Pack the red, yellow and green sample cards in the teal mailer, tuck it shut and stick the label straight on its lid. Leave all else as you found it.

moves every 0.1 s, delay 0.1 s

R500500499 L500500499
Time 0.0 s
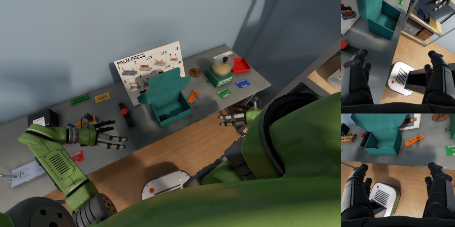C560 R574648334437564544573529562126t518426647i518574647m482574647r482426647e550621265 L440641306573562529559463429126t518574647i518426647m482426647r482574647e445618233 E481561

E510497
E535490
E563482
E579477
E574479
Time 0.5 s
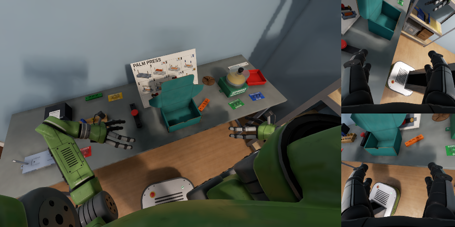C558 R590649319445565553582529550126t518426647i518574647m482574647r482426647e554622256 L452642314577562516547463420126t518574647i518426647m482426647r482574647e445618241 E491558

E549486
hold
hold
hold
hold
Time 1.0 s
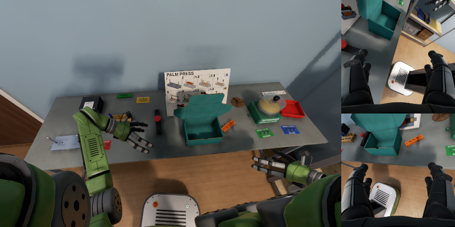C554 R606650296458565564591529531126t518426647i518574647m482574647r482426647e558623242 L471643321578562499529463412126t518574647i518426647m482426647r482574647e449620251 E503554

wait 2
R503505497499499496500t500503500i500497500m500497500r500503500 L495504502503501504500t500497500i500504500m500504500r500496500
R509512494497497490500t500509500i500491500m500491500r500509500 L489511506507502508500t500491500i500509500m500509500r500491500
R520521493493494482500t500512500i500488500m500488500r500512500 L480519514512503515500t500488500i500512500m500512500r500488500
R532529492490492475500i500493500m500493500r500507500 L471525524518503522500i500507500m500507500r500493500
R548531492488490466500t500504501i500492502m500492502r500508502 L459526538525504529500t500496501i500509502m500509502r500491502
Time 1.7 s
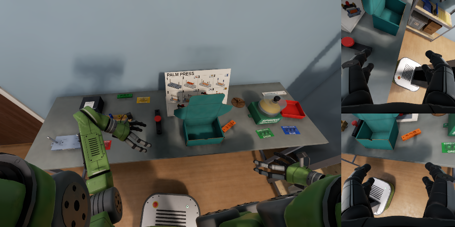C554 R611656294465574558593517534114t518435647i518565647m482565647r482435647e559624243 L466648324570571504530476408115t518566647i518435647m482435647r482565647e448621252 E503554

R563529492486488458500t500496500i500499500m500499500r500501500 L449522550530505536500t500504500i500501500m500501500r500499500
R573516495486488454500t500499499i500498499m500498499r500502499 L443508558532505539500t500501499i500502499m500502499r500498499
R576501500486488453500t500502499 L442492560533504539500t500498499
R575484505487489452500t500506501i500495501m500495501r500505501 L444474559533502539500t500494501i500506501m500506501r500494501
R573469509488489452500t500516501i500478501m500478501r500522501 L447459556533501539500t500484501i500521501m500521501r500479501
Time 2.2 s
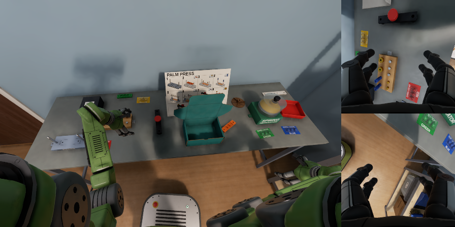C554 R647668290520592534574463556106t518438647i518559647m482559647r482440647e564629245 L438656353520587545515543411106t518563646i518441647m482441647r482559647e447627255 E503554

R566453514488489452500t500501500i500501500m500501500r500499500 L452443550533501540500t500499500i500499500m500499500r500501500e501503501
R558440517488490451500e500501506 L458431543532500540500
R547428520488491451500 L466420532531499541500
R535420522487491452500 L473412523531499542500i500494499
R520414524485491452500 L483409511529497543500
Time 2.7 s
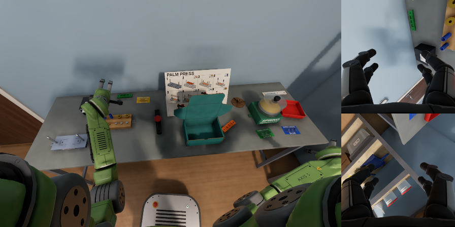C554 R683641298581552526513440579101t518441647i518558647m482558647r482442647e566630249 L412623380470542586465579449101t518559647i518442647m482442647r482558647e447629258 E503554

R507412526484492452500 L493407502526496544500
R493414528482493453500 L505411493523495545500m500499500
R480417531480493454500 L516416487521495546500
R467423535479493455500 L530424483518495547500
R458432539477493456500 L540434482515494548500
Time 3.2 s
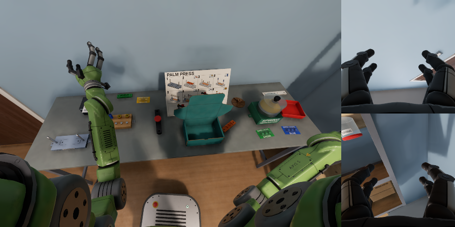C554 R685593314592483535463483591103t518440647i518560647m482560647r482440647e567632252 L411573381461469587413542475104t518560647i518440647m482440647r482559647e447631261 E503554

R449444543475493457500 L549447484512494549500
R442455546474493457500 L556459486509494550500
R437470549473492459500 L562474490506495550500
R433482552471491460500 L566488494503496550500
R431497550470490461500 L565505499499496550500
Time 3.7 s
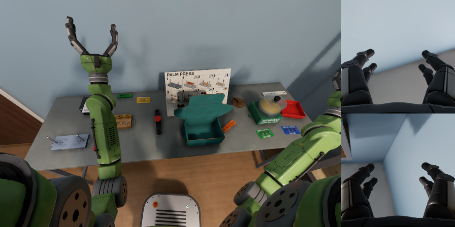C554 R656565339555446564467556576103t518440647i518560647m482560647r482440647e566626254 L440546373501433574414462467104t518560647i518440647m482440647r482559647e448630262 E503554

R430510548469489462500 L563519503496497551500
R431523543468487463500 L557532506493499551500
R432531536467485464500 L551543506491500550500
R434538526467484465500 L541553502488501549500
R437543515468483465500 L530559497486502549500
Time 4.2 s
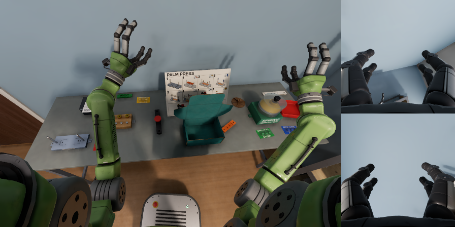C554 R618572366507473596513596526103t518440647i518560647m482560647r482440647e564619255 L474559375550464579481407469104t518560647i518440647m482440647r482559647e449622260 E503554

R443545502468482465500 L518562491485504549500
R450544490468482465500 L507561484484505547500
R460542478468482465500 L493557477483506547500
R470537469469481465500 L481551471482506547500
R482530461470481464500e499491509 L468541465482507547500e502486506
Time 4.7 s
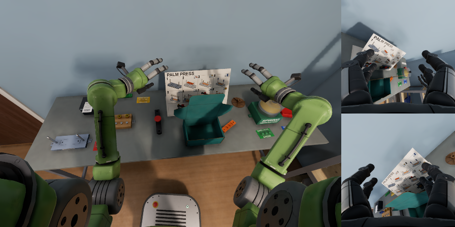C554 R588598366479537590569571487103t518440647i518560647m482560647r482440647e561613256 L483594369555537575563423491104t518560647i518440647m482440647r482559647e450616259 E503554

R493522456471483463500e500495511 L459530462482507546500e502492511
R503511459476486468500e499494509 L457517467485506540500e502493511
R509502465481489474500e499491506 L461506473488504532500e502491507
R509499474486493481500e499490503 L471500480491503522500e502491503
R507498483491496488500e499493503 L481499487494502514500e501493502
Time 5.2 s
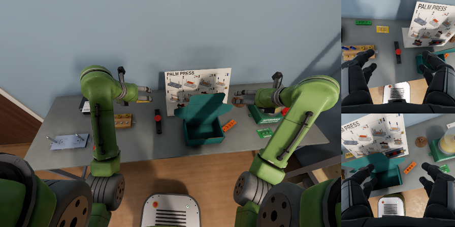C554 R586609345496582557599512490103t518440647i518560647m482560647r482440647e560609259 L461609352513583554599487495104t518560647i518440647m482440647r482559647e451610262 E503554

R504498491495498494500 L491499494497501507500
hold
hold
L500500499
hold
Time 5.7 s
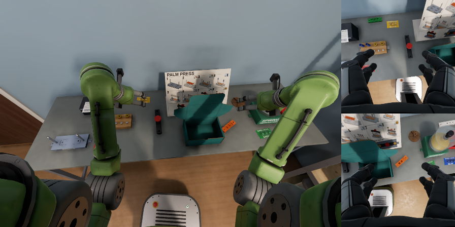C554 R588610340504587550600499494103t518440647i518560647m482560647r482440647e559608259 L456610349503587550600500494104t518560647i518440647m482440647r482559647e451609262 E503554

hold
R499499498 L500499498
R499499498 L500499497
R499499498
hold
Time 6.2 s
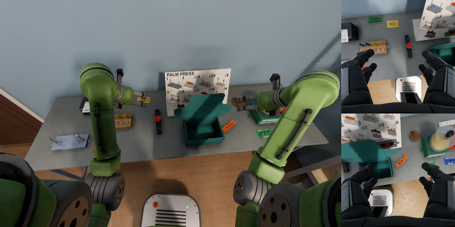C554 R588609340503587550600500494103t518440647i518560647m482560647r482440647e559608259 L456610348503587550600500494104t518560647i518440647m482440647r482559647e451609262 E503554

hold
hold
R499503499e500504500 L499503499e500504501
R499510499e500511500 L499510499e500511501
R500517499e500518500 L500518499e500518501
R500523499e500523500 L500523499e500523500
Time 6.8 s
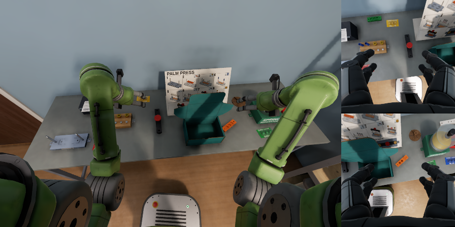C554 R588610340503587550600500494103t518440647i518560647m482560647r482440647e559607259 L456610348503587550600500494104t518560647i518440647m482440647r482559647e451608262 E503554

R500527499e500526499 L500527499e500526499
R500527499e500526499 L500527499e500526499
R500524499e500524500 L500524499e500524500
R499521499e500522500 L499521499e500522500
R499520499e500521500 L499520499e500521500
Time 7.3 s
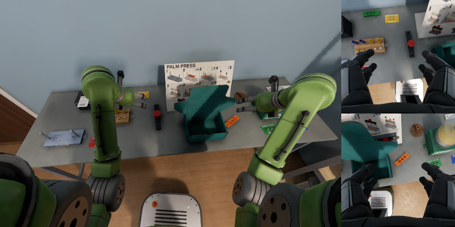C554 R588611340504587550600500494103t518440647i518560647m482560647r482440647e559608258 L456611348503587550600500494104t518560647i518440647m482440647r482559647e451609261 E503554

R500520499e500521500 L500520499e500521500
R500520499e501521501 L500520499e500521501
R500517499e501519501 L500517499e500519502
R499511499e501514502 L500512499e501515503
R500504499e501507502 Le501507502
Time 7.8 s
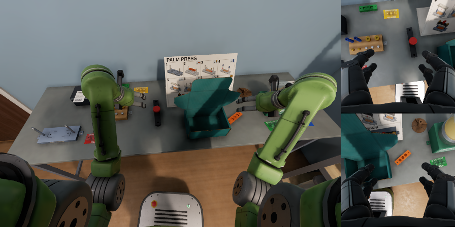C554 R588611340503587550600500494103t518440647i518560647m482560647r482440647e559608259 L456611348503587550600500494104t518560647i518440647m482440647r482559647e451610262 E503554

hold
hold
hold
R499500499
B500499500
B504493504
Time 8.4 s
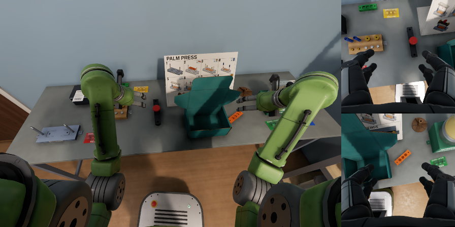C554 R588610340503587550600500494103t518440647i518560647m482560647r482440647e559609259 L456610348503587550600500494104t518560647i518440647m482440647r482559647e451610262 E503554

B511482510
B518469516
B523458521
B527452525
B529449526
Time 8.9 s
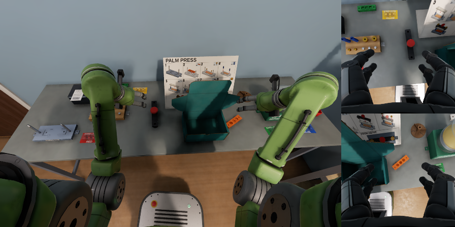C554 R589610340504586550600499494103t518440647i518560647m482560647r482440647e561609260 L457610348504587550600499494104t518560647i518440647m482440647r482559647e453610263 E503554

B529451525
B525457523
B520466519
B513477513
B506489506
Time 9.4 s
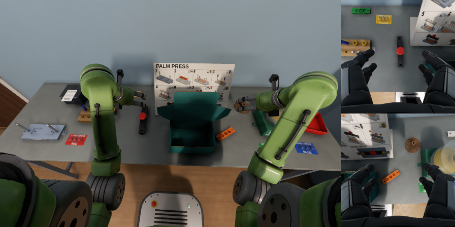C554 R587611340503587550600500494103t518440647i518560647m482560647r482440647e557608258 L455610348503587550600500494104t518560647i518440647m482440647r482559647e449610261 E503554

hold
hold
hold
hold
hold
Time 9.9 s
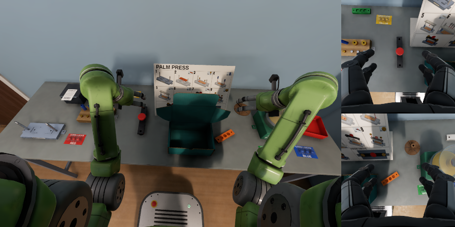C554 R588610340504586550600499494103t518440647i518560647m482560647r482440647e560609260 L456610348503587550600500494104t518560647i518440647m482440647r482559647e452610263 E503554

hold
hold
hold
hold
L494504511
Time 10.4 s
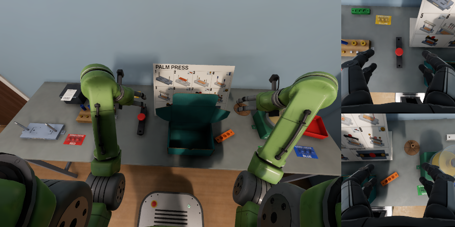C554 R588610340503587550600500494103t518440647i518560647m482560647r482440647e559609259 L456610348503587550600500494104t518560647i518440647m482440647r482559647e451610262 E503554

L489509525501501500500
L484513536502501500500
L481516542
L478517544503501500500
L478517544
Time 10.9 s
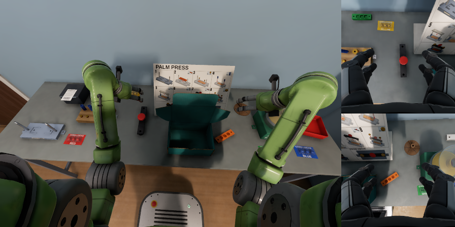C554 R588610340503587550600500494103t518440647i518560647m482560647r482440647e559609259 L450616363504586550600500493104t518560647i518440647m482440647r482559647e449612273 E503554

L479516545503501500500
L479516546503501500500
L479517546503501500500
L479518545504500500500
L482523541504500500500
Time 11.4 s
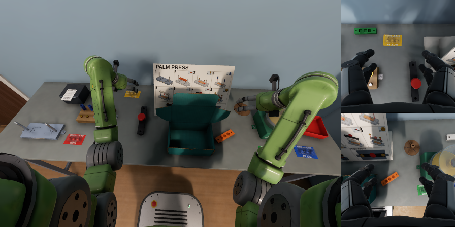C554 R588610340503587550600500494103t518440647i518560647m482560647r482440647e559609259 L439626388506585553600499490104t518560647i518440647m482440647r482559647e444612289 E503554

L485529537
L491535529
L497539521
L500538515
L501531510
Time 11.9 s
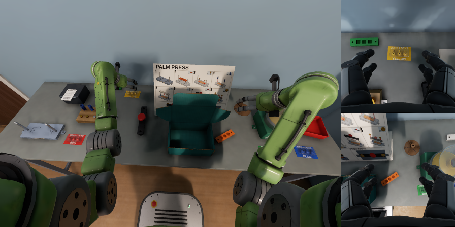C554 R588610340504587550600500494103t518440647i518560647m482560647r482440647e559609259 L433643406506583555600499490104t518560647i518440647m482440647r482559647e441611299 E503554

L501518505
Le501507500
hold
L501499499501501500500
L500499499
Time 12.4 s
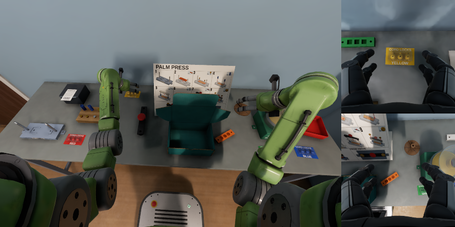C554 R588610340503587550600500494103t518440647i518560647m482560647r482440647e559609259 L433652410506583556600500490104t518560647i518440647m482440647r482559647e442614300 E503554

hold
L500499499
hold
L501499499
hold
hold
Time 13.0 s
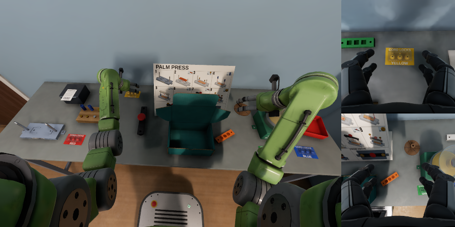C554 R588610340503587550600500494103t518440647i518560647m482560647r482440647e559609259 L433652410506583556599500489104t518560647i518440647m482440647r482559647e442614299 E503554

hold
L501501501t500494500i500506500m500505500r500495500
L502504504t500488500i500511500m500511500r500489500
L503509508i500512500m500511500r500488500
L504514511t500492500i500511500m500511500r500489500
L503517512i500505500m500504500r500495500
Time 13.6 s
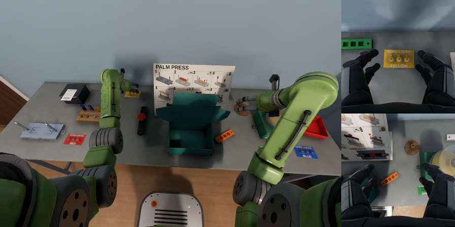C554 R588610340503587550600500494103t518440647i518560647m482560647r482440647e559609259 L434655413506583556599500489082t518549647i518450647m482450647r482549647e442613301 E503554

L502516511t500497500i500504500m500505500r500496500
L502513508t500505500i500504500m500504500r500496500
L501509505t500501500i500511499m500511499r500489499
L501505503500499500500t500498500i500512499m500512499r500487499
L500503502t500492500i500513499m500516499r500484499
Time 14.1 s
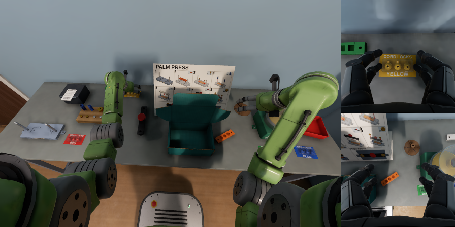C554 R588610340503587550600500494103t518440647i518560647m482560647r482440647e559609259 L435662418506583556599500490072t518549647i518460646m482455646r482544646e442611306 E503554

Lt500493500i500510499m500517499r500483499
Lt500499500i500490501m500501501r500500501
L500500499
L500497499i500487501r500501500
L500484499m500502500r500499500
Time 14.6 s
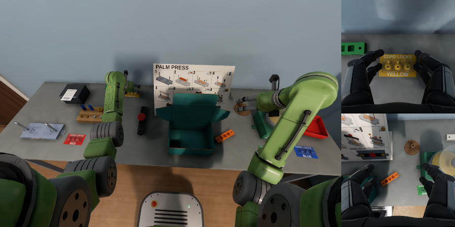C554 R588610340503587550600500494103t518440647i518560647m482560647r482440647e559609259 L435662418506583556600500490068t518544647i518459647m482454647r482545647e442610307 E503554

L500471498
L500459495r500498500
L500453491e500494499
L499450486m500503500r500497500e499495498
L499451482m500503499
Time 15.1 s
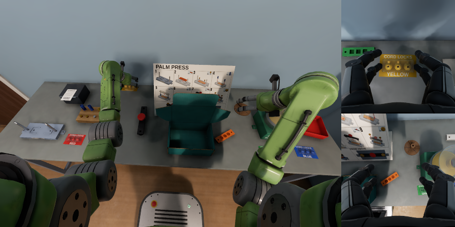C554 R588610339503587550600500494103t518440647i518560647m482560647r482440647e559608259 L435643416506583556600500490072t518544647i518456647m482454647r482546647e442608306 E503554

L500456472499500500500r500496500
L502465461m500503499
L504477452498499500500
L505488448497499500500r500496500
L506494446497499500500r500495500
